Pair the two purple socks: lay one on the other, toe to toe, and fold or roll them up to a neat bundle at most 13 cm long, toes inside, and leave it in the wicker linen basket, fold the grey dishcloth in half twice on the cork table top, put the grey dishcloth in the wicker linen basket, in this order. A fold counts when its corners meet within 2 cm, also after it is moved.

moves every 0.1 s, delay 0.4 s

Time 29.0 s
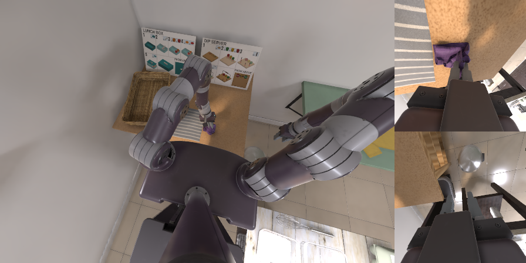C568 R610676308499600500597501475034e591554291 L520712344535591478590461479009e496590344

L499501499
hold
hold
hold
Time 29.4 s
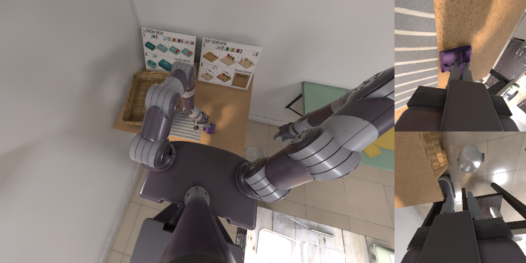C568 R610676308500600501597501475034e591554291 L518716346557581484578441480009e483600349

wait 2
Re501500500 Le499502496
Re501499501 Le497502490
Re502500501 Le495503487
Re497502499 Le494504486
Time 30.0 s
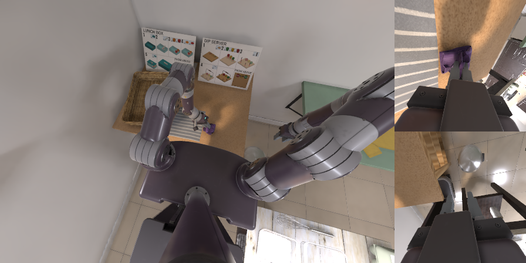C568 R610676308500600500597501475034e591554291 L517716345558580485577440479009e482601349

Re498502498 Le494504484
Re501501500 Le493505480
Le493506482
Le494507483
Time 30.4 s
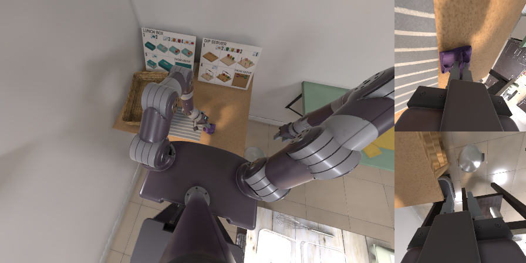C568 R610676308499600500597501475034e591554291 L517716345558580485577440480009e480601346

Re501500500 Le492508478
Re501500501 L500500500e490511470
Re502500501 L499499498500500500525e492509476
L497498499500500501500e496503488
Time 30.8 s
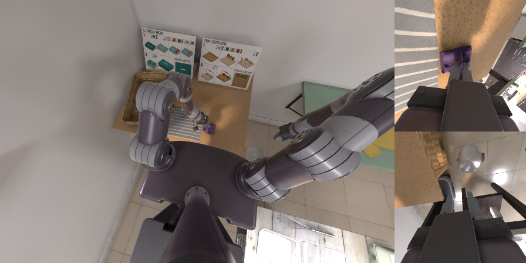C568 R610676309500600500597501475034e591554291 L518716345558580485577440480009e478602339

L495497500501500502500e498498495
L491494502501500504500
L487491503502500506500
Re496502498 L485485503502500508500
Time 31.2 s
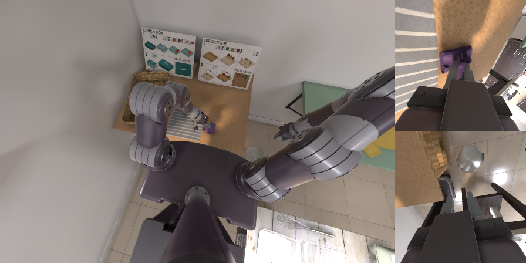C568 R610675309500600501597501475034e591554291 L518715345558580485578440479029e475605330

L486480502502500509500
L492475501503501512500
L499472500504501516500
L506480497505500521500
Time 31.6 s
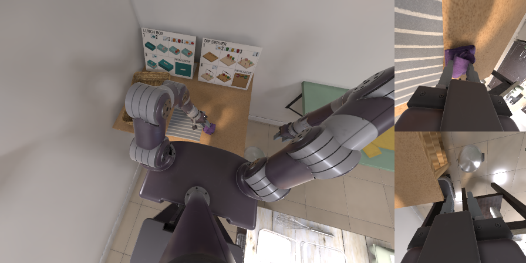C568 R610676308499600500597501475034e591554291 L513713346552585487582447478034e474602328

L513491496506500524500
L515496496506501522500
L514498496505501518500
L512498495504500516500
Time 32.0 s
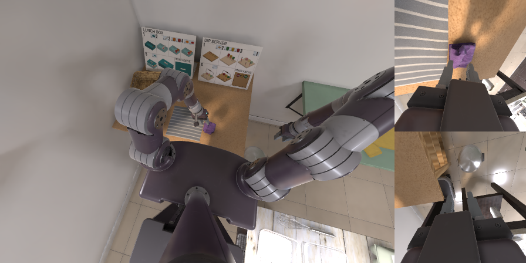C568 R610675309500600500597500475034e591553291 L511701347533594491591466476034e478586326

L512498496504500515500
L517502497505500516500
L525508495506500517500
L525513494505499512500
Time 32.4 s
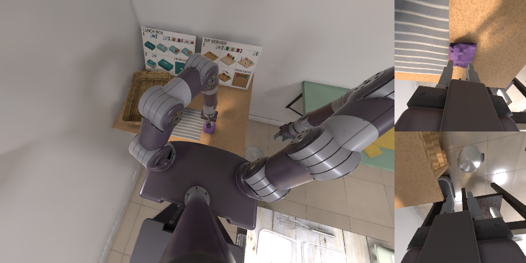C568 R610675309500600500597500475034e590553291 L517700345502600498596498474034e499577329

L520514495
L510509497500500500500
hold
L499500499
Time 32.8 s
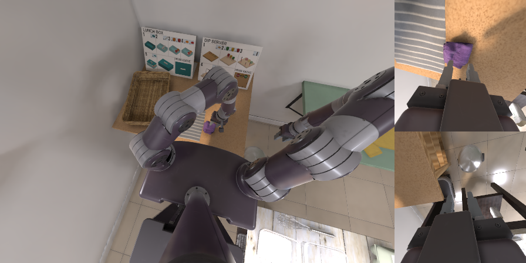C568 R610675309500600500597500475034e590553291 L526703343478597506594523474034e513583322

hold
L499499499500500500528
L495504501
L489510502
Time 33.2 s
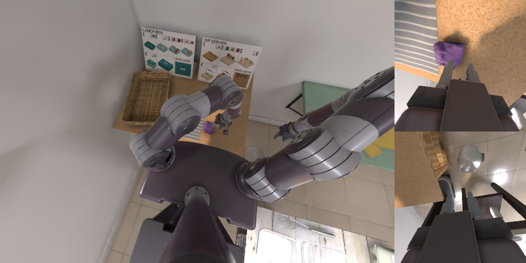C568 R610675309500600500597501475034e590553291 L530706342476597506594525475034e518589320

L484515503
L482519504
L486521502
L493519501
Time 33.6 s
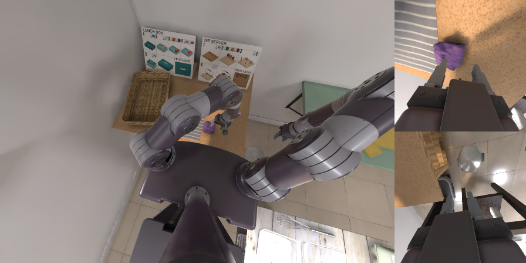C568 R610675309499600500597501475034e590553291 L529708342476597506594525475062e517590321

L497516499
L499512499
L499506499
hold
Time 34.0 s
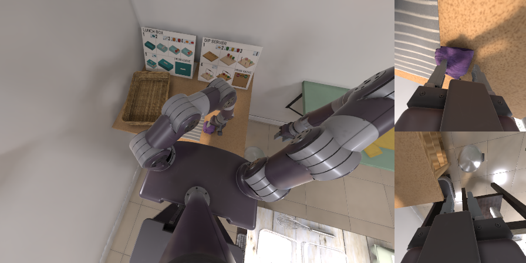C568 R610675309500600500597501475034e590553291 L523716344476597506594525475062e516596323

hold
L499503500500500500500
hold
hold
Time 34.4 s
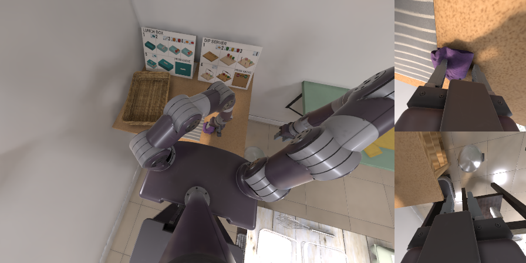C568 R610675309500600501597501475034e591553292 L523720344477597506594524475061e516600325

hold
hold
L496502500501500503493
L494501501501500504500
L493501501501500503493
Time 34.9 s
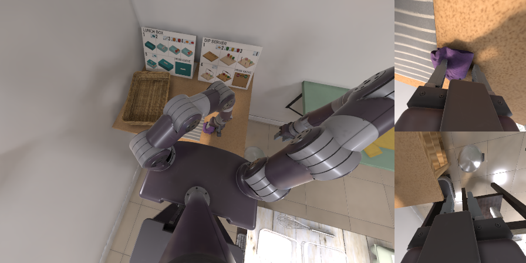C568 R610675309500600501597501475034e591554292 L523720344477597506594524475061e516600325

L494502501500500502493
L494502501500500501500
L494502501500500500493
L494502501
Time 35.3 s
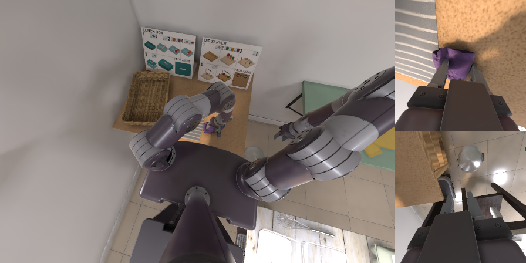C568 R610675309499600501597501475034e590553291 L522720344474596507593527475054e516600324

L495501501501499501493
L495502501
L496502500500500500493
L495502500
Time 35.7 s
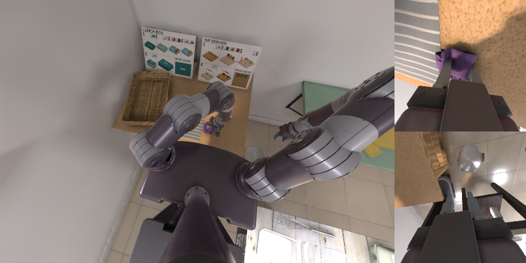C568 R610675309500600501597501475034e590553291 L520720345474596507593527475041e516600325

L495503500500500499493
L495503500
L495504500500500500493
L495504500
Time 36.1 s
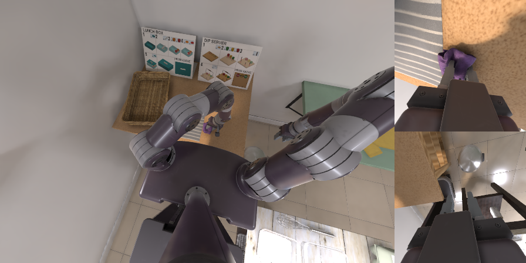C568 R610675309500600501597501475034e590553291 L519720345473596507593528475029e515601325

L495505500500500499493
L494505501
hold
L495506500500500500493
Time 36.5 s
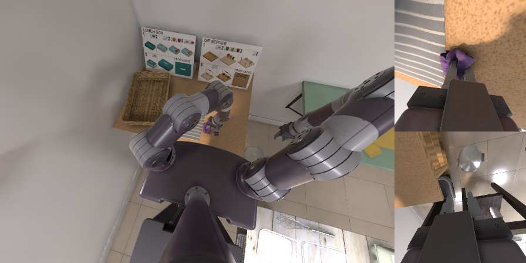C568 R610675309500600501597501475034e590553292 L518720346472596507593528475019e515600326

hold
hold
hold
L496506500500500499494
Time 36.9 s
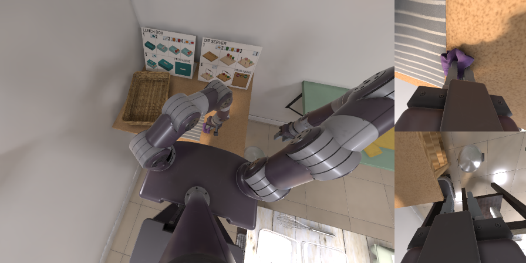C568 R610675309499600501597501475034e590554292 L517720346473596507593528475016e514600326

hold
hold
hold
hold
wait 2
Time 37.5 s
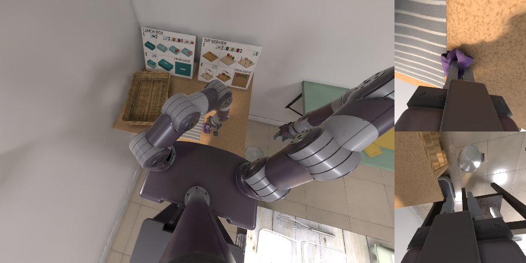C568 R610675309500600501597501475034e590553292 L517720346473596507593528475015e514600327

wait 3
L495496500499500497500
L495486500498500493500
L495474500497500489493
L496462501497500487493
L490456505497500487494
L483455511497500489494
L476460518497500493494
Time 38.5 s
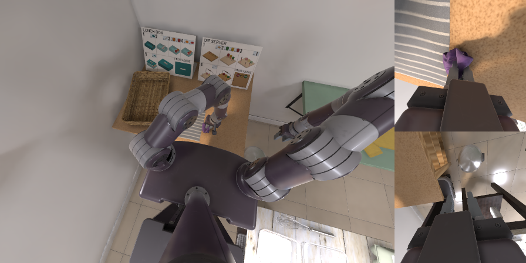C568 R610675309499600500597501475034e590553291 L516716346480598505595520475014e512596327

L470465523498500496500
L467469525
L466471525
L467473525
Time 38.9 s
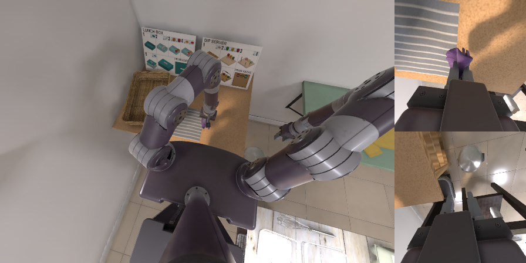C568 R610675309499600501597501475034e590553291 L511698350498600501597503474012e501576331

L468474524
L473477521
L479482515
L488489508
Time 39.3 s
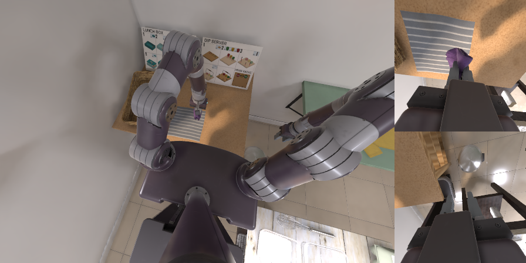C568 R610675308499600500597501475034e591553291 L497685360500600500597500474012e486565335

L495496502
hold
hold
hold
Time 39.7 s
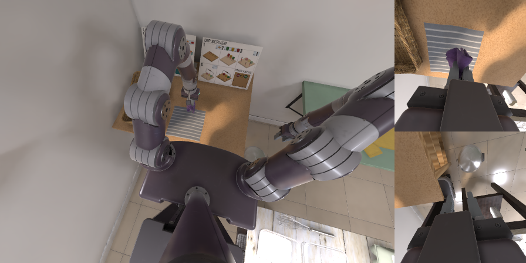C568 R610675308500600500597501475034e591553291 L487676368500600500597500474012e477559335

hold
hold
hold
hold
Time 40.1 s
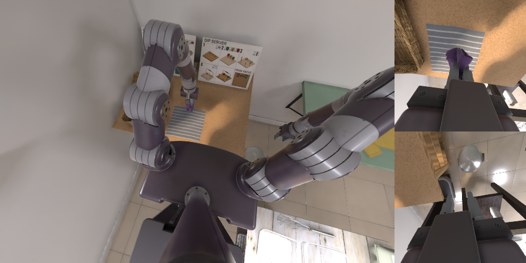C568 R610675308500600500597501475034e591553291 L486676369499600500597501474012e476559335

hold
hold
hold
hold
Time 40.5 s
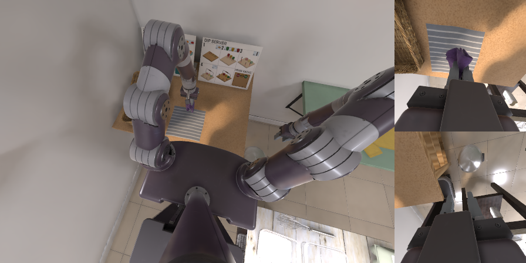C568 R610675308500600500597501475034e591553291 L486676369499600500597500474012e476559335

hold
hold
hold
hold
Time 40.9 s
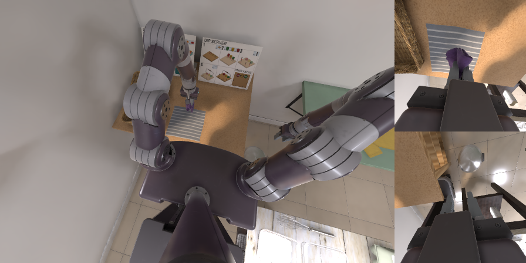C568 R610675308500600500597501475034e591553291 L486676369499600500597500474012e476559335

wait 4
B499504500
B498514500
L498500500500500499500 B496526500
B495537500
B493547500
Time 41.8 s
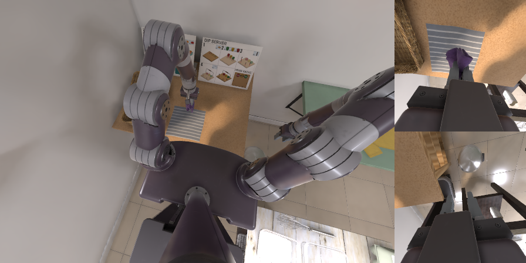C568 R610675308500600500597501475034e591553291 L486676369499600500597500474012e476559335

B492555499
B491561499
B491562500
L500499499 B491562500
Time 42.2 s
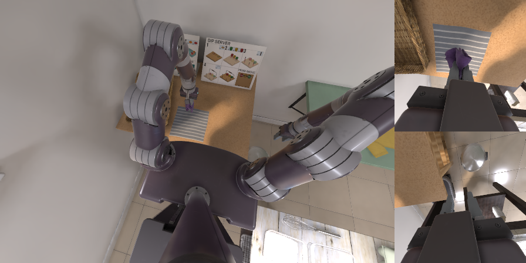C568 R609675309499600501597501475034e588553291 L485676369499600500597501474012e473559336

B492560500
B492556500
B493548500
B494538500
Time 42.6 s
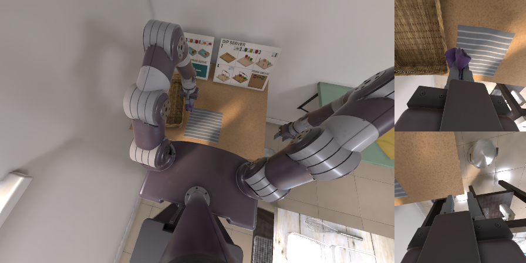C568 R610675308500600500597500475034e591553291 L486676369500600500597500474012e476559335

R502500498500500500500 B496527500
R504501498 B498515500
hold
hold
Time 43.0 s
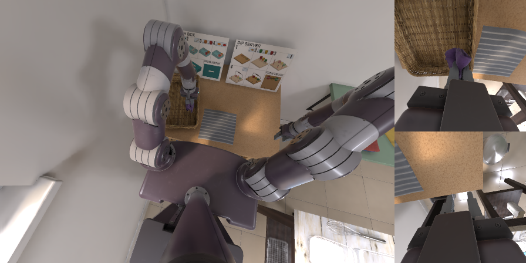C568 R611675308500600500597500475034e592553290 L487676369500600500597500474012e477559335

hold
hold
hold
hold
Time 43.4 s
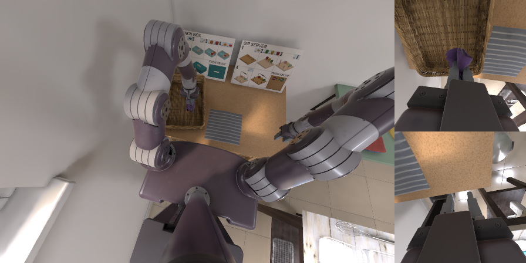C568 R611675308500600500597500475034e592554291 L487676369500600500597500474012e477559335

hold
hold
hold
hold
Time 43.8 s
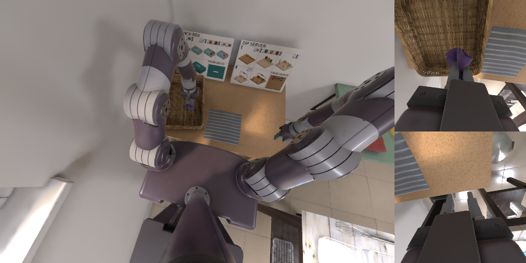C568 R610675308500600500597500475034e590553291 L486676369500600500597500474012e476559335

hold
hold
L494500509
L488500520
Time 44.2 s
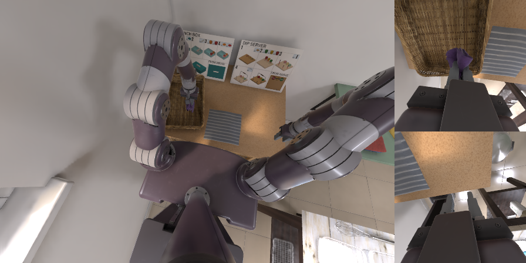C568 R610675308500600500597500475034e590553291 L486676369500600500597500474012e476559335

L482501529
L478501536
L476501540
L476502542
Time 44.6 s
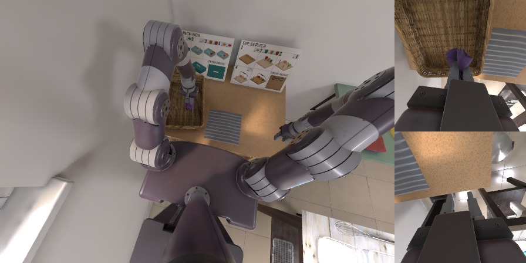C568 R610675308500600500597500475034e591553291 L485676372500600500597500474012e475559336

L475504542
L476508541
L481520534
L487533526
